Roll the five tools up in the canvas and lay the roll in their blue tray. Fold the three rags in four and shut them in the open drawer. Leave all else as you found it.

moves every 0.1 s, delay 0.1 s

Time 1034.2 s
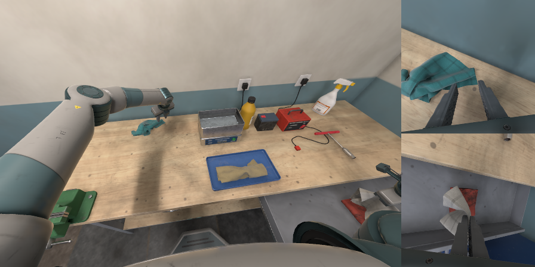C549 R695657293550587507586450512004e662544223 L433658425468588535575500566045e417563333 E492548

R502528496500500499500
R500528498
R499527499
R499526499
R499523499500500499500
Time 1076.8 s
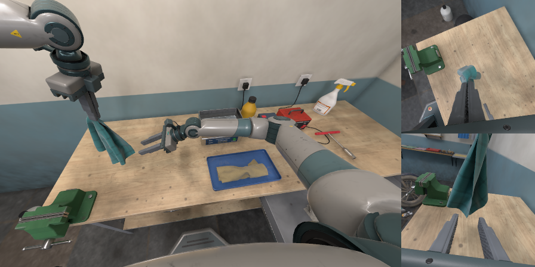C549 R431630343409541491490500599044e578599341 L407582341470595504513500599002e362508285 E492548

hold
hold
hold
hold
hold
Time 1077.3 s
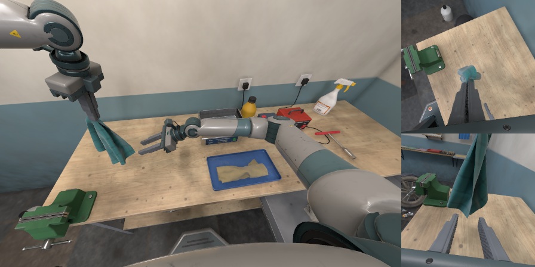C549 R431630343409541490489500599044e577598341 L407582341470595503513500599002e362508285 E492548

hold
R502499498 L503498499
L504498499
hold
hold
hold
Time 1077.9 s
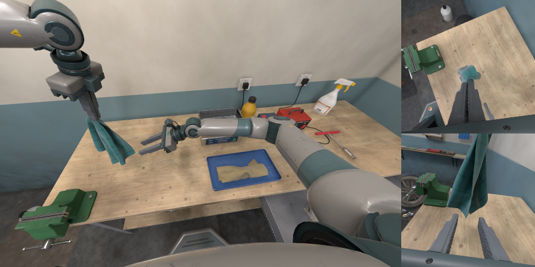C549 R431630343409541490489500599044e577598341 L408582341470595503513500599002e363508285 E492548

hold
hold
hold
hold
hold
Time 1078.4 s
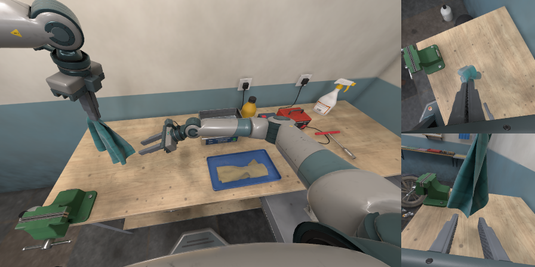C549 R431630343409541490489500599044e577598341 L408582341470595503513500599002e363508285 E492548

hold
hold
hold
hold
hold
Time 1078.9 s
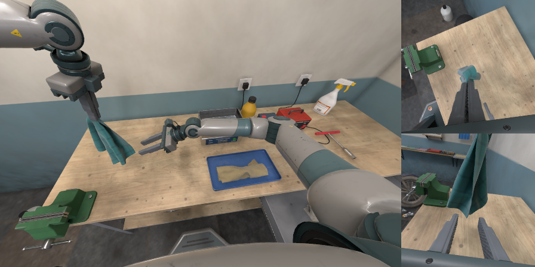C549 R431630343409541490489500599044e577598341 L408582341470595503513500599002e363508285 E492548

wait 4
R498500497
R495501496
R491503495
R489504495
R488505496501501500500
R487505495501501500496
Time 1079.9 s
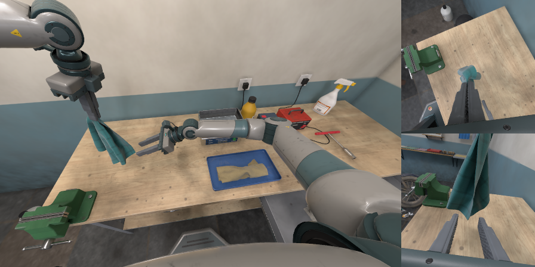C549 R429631342409541490489500599044e575600341 L408582341470595503513500599002e363508285 E492548

R487505496
R486505496500500500497
R485506497
R485506496
R486506497
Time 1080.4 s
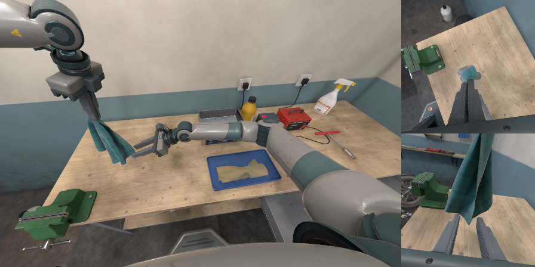C549 R422634341409541490490500599037e569602340 L408582341470595503513500599002e363508285 E492548

R488504497
R493502498
R497500499500500500497
R500499499500500500497
R501499499500500500495
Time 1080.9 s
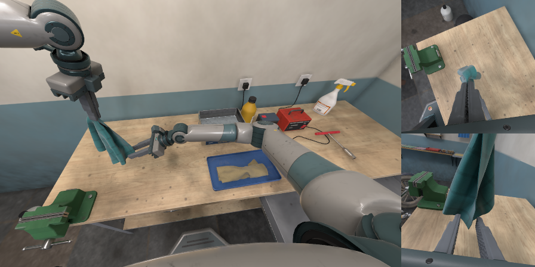C549 R418636340409541490490500599034e564604340 L408582341470595503513500599002e363508285 E492548

hold
R501499498501500500494
hold
hold
hold
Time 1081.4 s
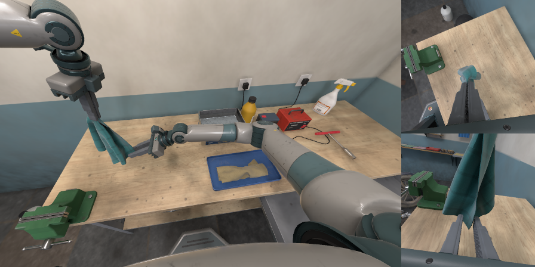C549 R418636340409541491490499599023e564604340 L408582341470595503513500599002e363508285 E492548

hold
R501499499500500500493
hold
hold
hold
R502498498500500500494
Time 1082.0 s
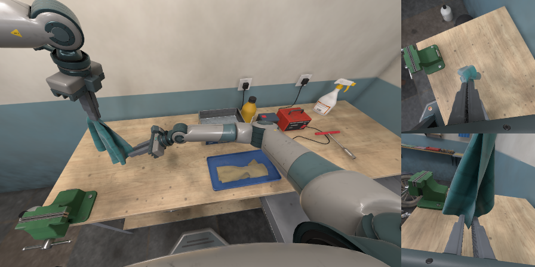C549 R418636341409541491489500599016e564604340 L408582341470595503513500599002e363508285 E492548

hold
R502498498500500500495
R501499499500500501495
hold
hold
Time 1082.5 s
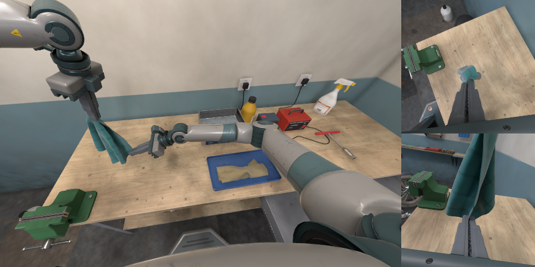C549 R418636340409541491489500599002e564604340 L408582341470595503513500599002e363508285 E492548

hold
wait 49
Re499488506
Re497473513
Re495460518
Re493454519
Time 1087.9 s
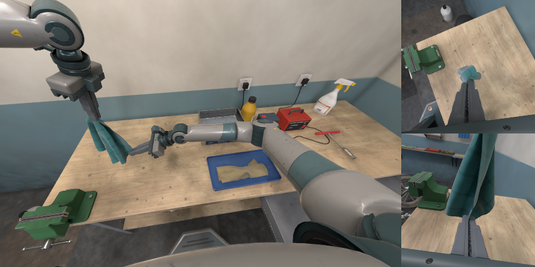C549 R418636341409540491489500599002e564601341 L408582341470595503513500599002e363508285 E492548

Re491455517
Re490460514
R502499497500500499500e490465511
Re490471508
Re491474507
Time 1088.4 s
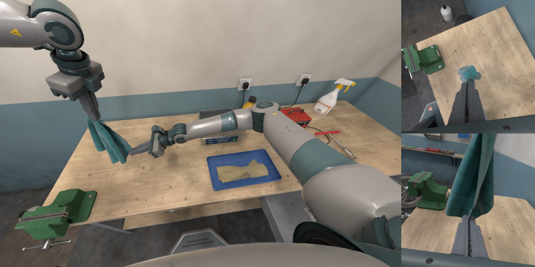C549 R418636341409540491490500599002e561586347 L408582341470595503513500599002e363508285 E492548

Re492479505
Re493483504
Re494486503
Re494487503
hold
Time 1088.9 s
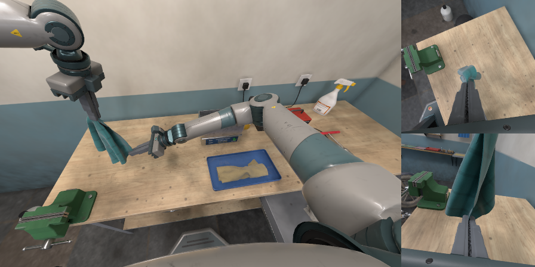C549 R418636340409541491490500599002e559579349 L408582341470595503513500599002e363508285 E492548

Re495490502
hold
Re496493501
Re497494501
Re496494501
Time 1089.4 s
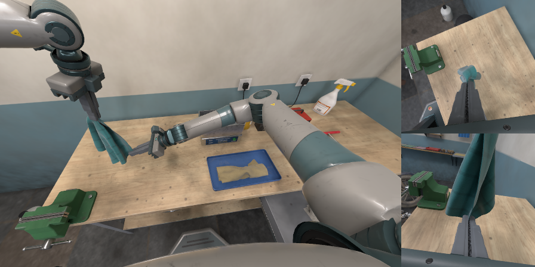C549 R418636340409541491490500599002e558576350 L408582341470595503513500599002e363508285 E492548

hold
Re496495501 L501499499
R502498496500503499500e496491502 L500500501500499500500
R502497492500507497500e495490502 L499502504499498500500
R501495488500511495500e493488502 L498503508
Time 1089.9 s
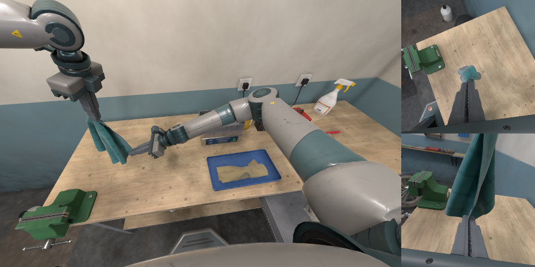C549 R418636340409541491490500600002e557574350 L408582341470595503512500599002e363508285 E492548

R500494486500514493500e489490501 L498504510498498501500
R501495484500516492500e485489501 L498505512498498501500
R502495482500517491500 L497506513497497502500
R502495481499518491500 L496506514497497502500
R501494481499519490500 L496506514497496502500
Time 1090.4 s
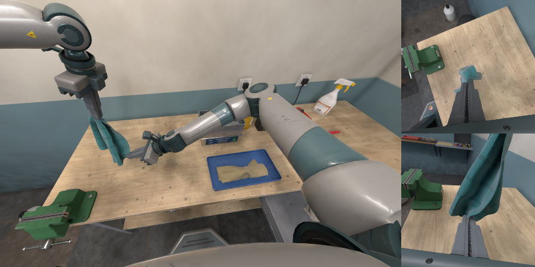C549 R418635335414550508509500600002e552570351 L407584346469595499509504600002e365509289 E492548

R501494481498519490500 L496507514498497501500
R501494481498519490500 L496507513498497501500e511503514
R501494482497518490500 L496507512499497501500
R500492483496517490500 L497506511499497501500
R500491485495516490500e462481492 L497506510499497501500
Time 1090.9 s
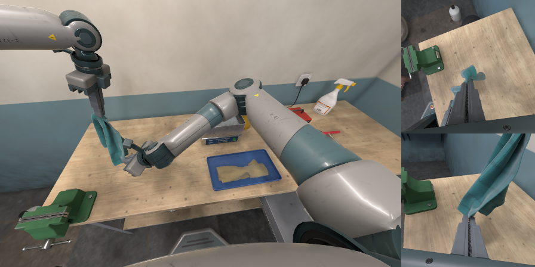C549 R418633327426561528535500593002e537565349 L404587352468594494504508600002e369511294 E492548

R499491486494515491500e466481492 L497506509499497501500
R498489487493514491500e468481491 L497506508500497502500
R497488487492514492500e469482490 L498507508500497502500e505503507
R495485486491514492500 L498507507500496502500e506506510
R494484486490514492500 L498507507500496501500
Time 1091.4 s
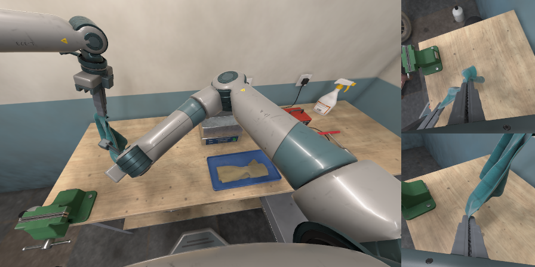C549 R417629322442573536555502584002e522558345 L403590356466594491500509600002e371512298 E492548

R493483486490514491500 L497507506500496501500
R493482487489514491500 L497507507500497501500
R492481487489514492500 L497507506500497501500
R492481487489514492500 L497507506500497501500
R492481488489514493500 L498507505501496501500
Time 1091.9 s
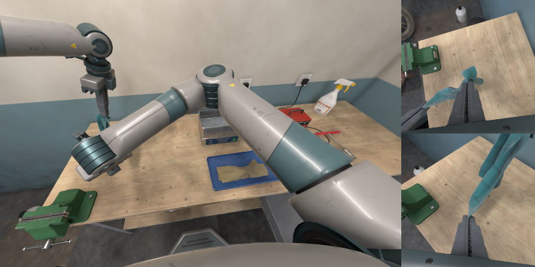C549 R414622317459585534571506570002e511552340 L401594359466593489494510599002e373515301 E492548

R492480489489514494500 L498506505501496501500
R493481490489514495500 L498506504
R493482490490514496500 L498505503500497501500
R494483492490514496500 L498505503500497502500
R493484493490513497500e488490491 L498505502
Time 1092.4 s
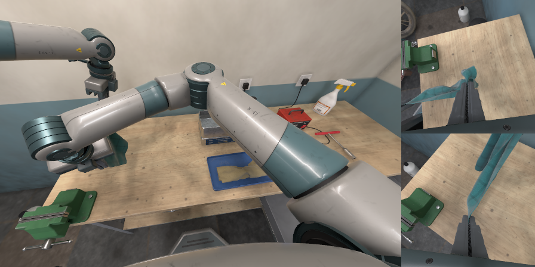C549 R410615313473593527584509553002e502549335 L399597362465593488490509599002e374517303 E492548

R493484494489514499500e491490493 L498504502500498502500
R494484495488515501500e495493496 L498504501500498502500
R494484494487517502500 L499503501500498502500
R495485495487517503500 L499503501500498502500
R496488496489515503500 L499503501500498502500
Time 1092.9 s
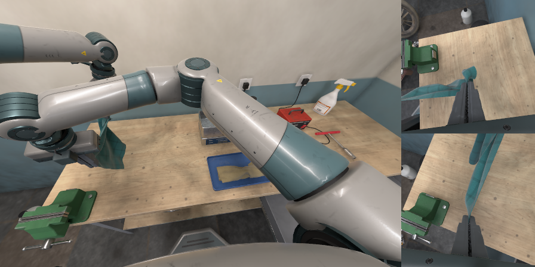C549 R407608311480597516594514532002e499545333 L398599363463592486486509599002e375518304 E492548

R497490497491512503500 L499502501
R498493497494507502500 L500501500500499502500
hold
hold
hold
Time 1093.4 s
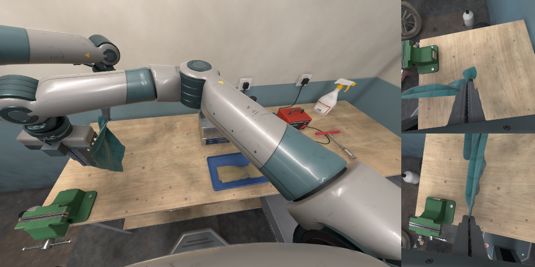C549 R405605310479597507597520515002e499547333 L397601363461591485484510598002e376518305 E492548

R502499498500500500500
hold
hold
hold
Le506493502
Le511484502
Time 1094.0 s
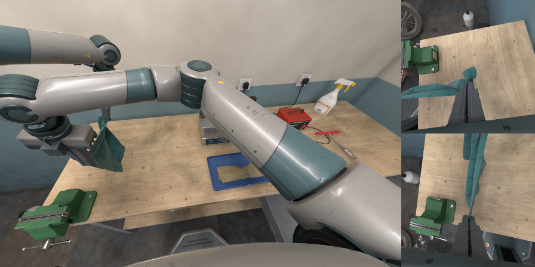C549 R405604310479597507597520514002e499547333 L397601363461591485484510598002e376518306 E492548

Le516476501
L502498500e517476501
Le519476501
R501499499 L502498499500501502500
L501497499499501506500e521488508
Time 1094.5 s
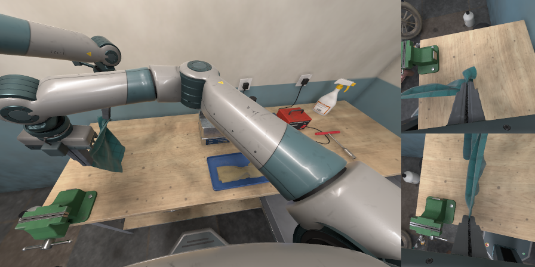C549 R405605310479597507597520514002e499547333 L397601363461591485484510598002e381510305 E492548

L501497498498502510500
L502497497497503514500
R502499500 L503497496496504516500
L503497495495504518500
R502499500 L502498496495504518500
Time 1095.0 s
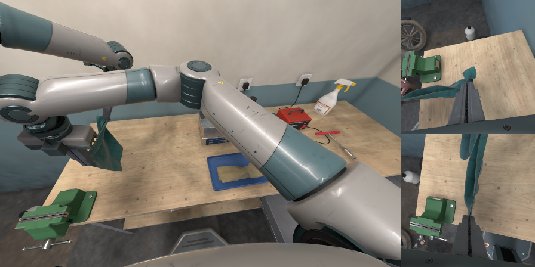C549 R405605310479597507597520515002e499547333 L398600362446583483486511598002e391506309 E492548

L502498497495504518500
L501498497494503518500e540505521
L501497498494503517500e543504520
L501499499500500500500e501503502
Le485504496
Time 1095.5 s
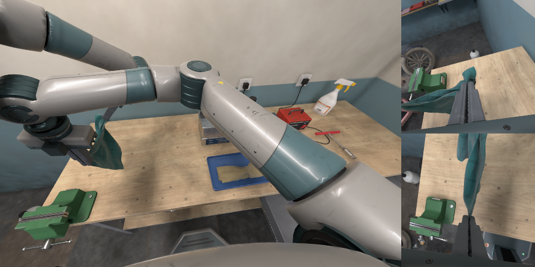C549 R405605310479597507597520515002e499547333 L397600362427565480488516598002e406506317 E492548

L500499499
hold
hold
hold
hold
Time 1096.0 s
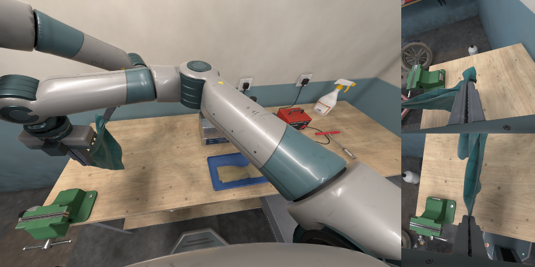C549 R405605310479597507597520515002e499547333 L398600362432571481488514598002e402506316 E492548

hold
hold
hold
hold
hold
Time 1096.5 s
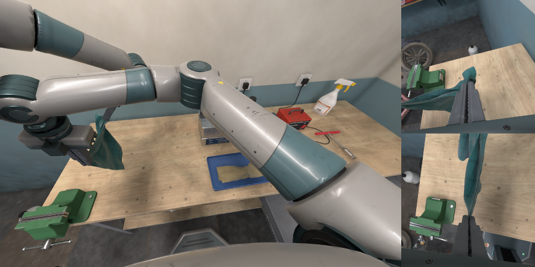C549 R405605310479597507597520515002e499547333 L397600362432571481488514598002e402506315 E492548

hold
hold
hold
hold
hold
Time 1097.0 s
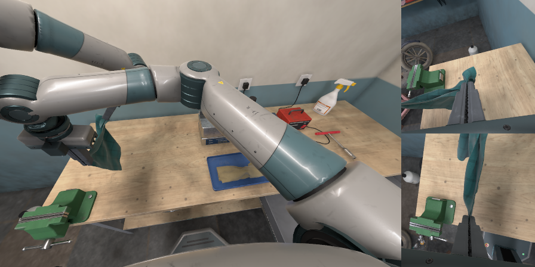C549 R405605310479597507597520515002e499547333 L397600362432571481488514598002e402506315 E492548

hold
hold
hold
hold
hold
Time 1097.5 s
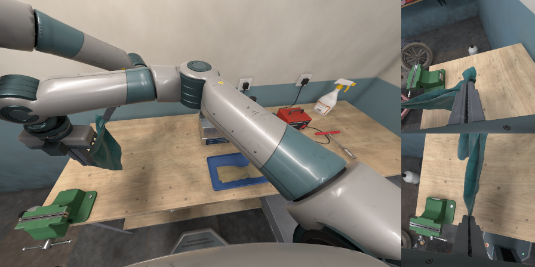C549 R405605310479597507597520515002e499547333 L397600362432571481488514598002e402506315 E492548

hold
hold
hold
hold
hold
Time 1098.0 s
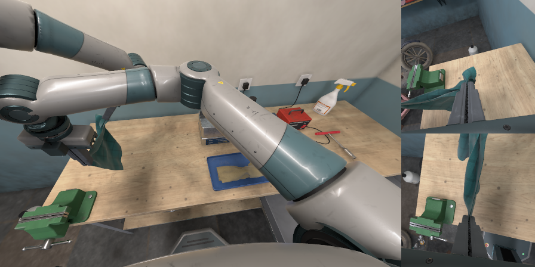C549 R405605310479597507597520515002e499547333 L397600362432571481488514598002e402506315 E492548

hold
L502499498501499497500e488507498
L502498498502499493500e475512494
L501499498502498488500e463517490
R501499499 L501498499503498485500e459518487
L500498499503497483500
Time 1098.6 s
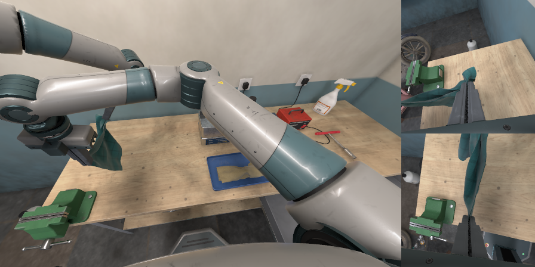C549 R405605310478597507597520515002e499547333 L398600362439577482488513598002e395508313 E492548

L502498499504497482500
L502499498504496481500
R503498500 L503498498504496480500
L502498498504496479500
L501498498504497478500
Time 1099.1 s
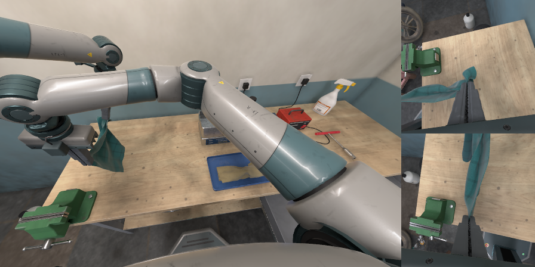C549 R405605310478597507597520515002e499547333 L398600362459590484486512598002e380513305 E492548

L501499498504497478500
R502499499 L502499498504497478500
L502499499504498479500
L502498499504498480500
L502498499503498480500
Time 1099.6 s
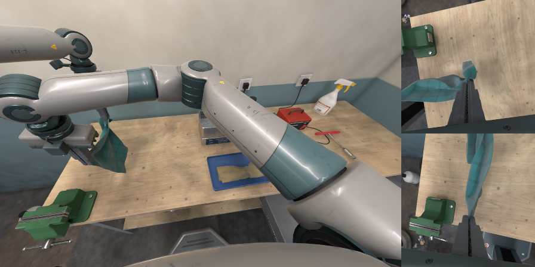C549 R405605310479597507597520515002e500547333 L398600361490599488486511598002e366518295 E492548

L501498498503498480500
L502499498502499479500
L501499498503499478500e480521482
L502498499502499477500
L502498499503499477500
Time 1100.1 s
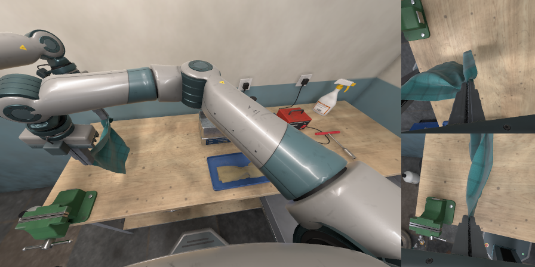C549 R405605311479597507597520515002e500547333 L398600361519598491487511599002e356526287 E492548

R502498499 L502498499502499477500
L501499499502498477500
L501498499502498478500
L501498499502499479500
L501498498502499481500
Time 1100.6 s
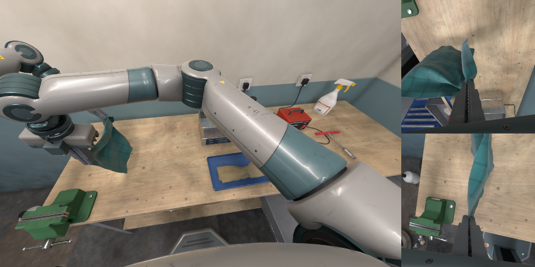C549 R406604311479597507597520515002e500547334 L398600361550586495489512599002e349536281 E492548

L502498498501499483500
L502498499501499486500
L502499499501499489500
R501498499 L502498499
hold
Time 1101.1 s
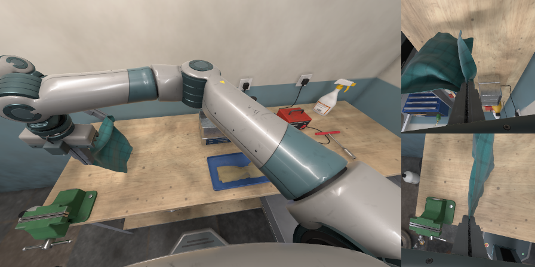C549 R406604311479597507597520515002e500547334 L399599361570571497491513599002e347544278 E492548

L501498499500500499500
hold
hold
hold
hold
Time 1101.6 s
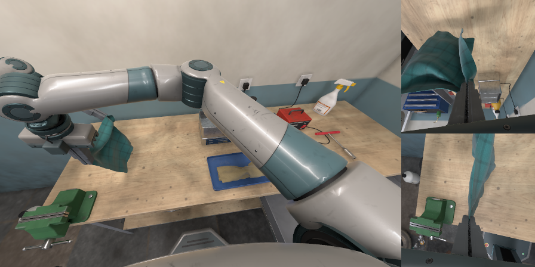C549 R406604311479597507597520515002e500547333 L398599361571570497491513599002e346545278 E492548

hold
L502499498
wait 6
L501499499500500500510
hold
hold
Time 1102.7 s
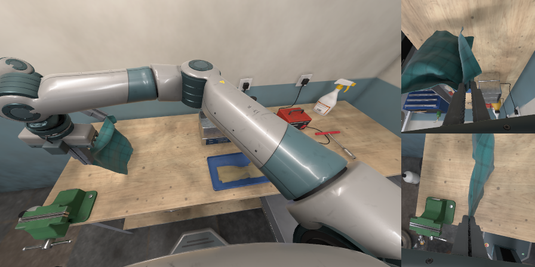C549 R406604311479597507597520515002e500547333 L398599361571570497491513599012e346545278 E492548

hold
L502498499501500500511
hold
L502498498500500500511
hold
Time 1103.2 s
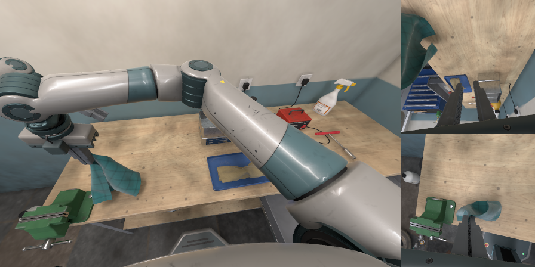C549 R406604311479597507597520515002e500547333 L398599361571570498491512599034e346545278 E492548

R502499499 L501498499
R504498500500499500500 L499497500
R506497501501497499500 L496494501500500500503
R510494503501494498500 L491489503
R514492506502491498500 L487485505e506492509
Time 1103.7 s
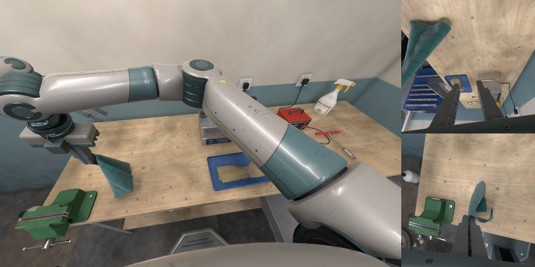C549 R406604311479598507597520516002e501546334 L397598362572570497491513599037e347545278 E492548

R518489508502489497500 L484482507e507493510
R521488510502488497500 L484482507e508492513
R522487511502487497500 L486483506e507496511
R523488512502486497500 L489487504500500501503
R523488512502486497500 L493492502501500500500
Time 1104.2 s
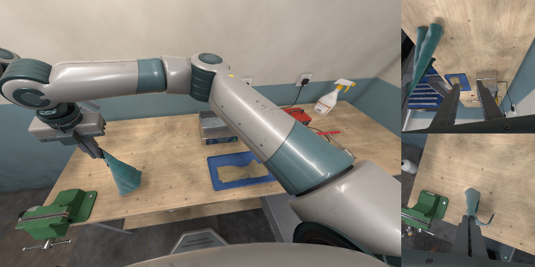C549 R414600315482598507593515532002e506544336 L390592365572570497491513599039e348542281 E492548

R524488512502486496500 L498498500
R526488513501486496500 L501504498502499498500
R527487514501485496500 L503509497503499498500
R529486516501484497500 L503513497504498496500
R531486517502484497500 L503516496504498496500
